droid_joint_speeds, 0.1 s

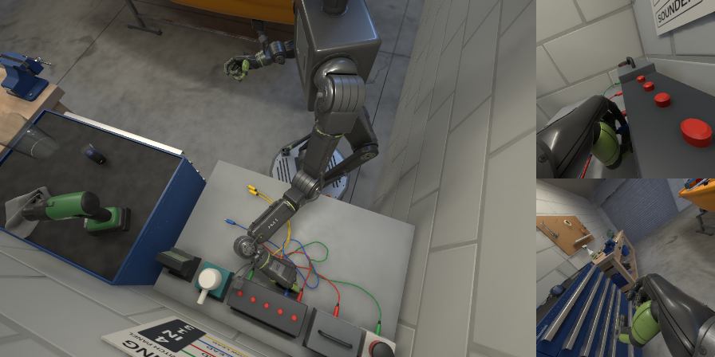R joints -40 12 0 136 -2 -20 91, 357 -189 142, 70 65 -29, 68 -73 -2, 15, tips 17 25 107, 17 68 107, 6 44 74, -10 40 66, -21 39 59. L joints 14 19 35 74 -54 -101 111, 240 657 30, -16 45 -88, 85 -38 -35, 1, tips 16 -35 106, 19 -57 107, 6 -46 63, -10 -44 56, -22 -42 51. Torso joints 474. Base. Camera 239 635 954, 2 -39 -92, -99 13 -7

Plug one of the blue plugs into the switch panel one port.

[0.00, 0.00, 0.00, 0.00, 0.00, 0.01, 0.00, 0.84, 0.000, 0.000, 0.000, 0.000, 0.000, 0.000, 0.000, 0.000, 0.000, 0.000, 0.000, 0.000, 0.000, 0.000, 0.000, -0.05, -0.04, 0.00, 0.10, -0.01, -0.03, -0.02, 1.00, 0.000, 0.000, 0.000, 0.000, 0.000, 0.000, 0.000, 0.000, 0.000, 0.000, 0.000, 0.000, 0.000, 0.000, 0.000, 0.000, 0.001, 0.003, 0.00]
